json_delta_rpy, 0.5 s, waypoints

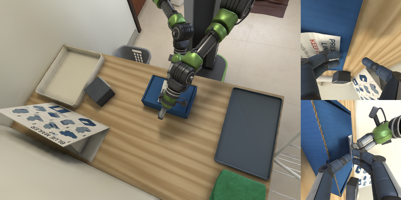R 475 -4 104, 95 1 -32, 32 0 95, 0, tips 0 -5 142, 12 8 143, -12 8 143. L 608 -12 81, 14 -41 -90, 98 15 8, 47, tips 0 33 130, 12 -30 128, -12 -32 131. Base. Camera 850 205 884, -30 -31 -90, -38 90 -19

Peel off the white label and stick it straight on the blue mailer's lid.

{"right": {"thumb": {"thumb_x": 0.0, "thumb_y": 9.2, "thumb_z": -5.1}, "index": {"index_x": 0.0, "index_y": -5.5, "index_z": -2.3}, "middle": {"middle_x": 0.0, "middle_y": -6.0, "middle_z": -2.4}}, "left": {"position": {"x": -28.3, "y": -0.3, "z": 3.4}, "rotation": {"roll": 0.0, "pitch": -0.4, "yaw": 0.0}, "grip": 0.39, "thumb": {"thumb_x": 0.0, "thumb_y": 0.0, "thumb_z": -0.1}, "index": {"index_x": 0.0, "index_y": -3.0, "index_z": 2.5}, "middle": {"middle_x": 0.0, "middle_y": -0.5, "middle_z": -0.2}}, "base": {"forward": 0.2, "left": 0.0, "turn_left": 0.0}}
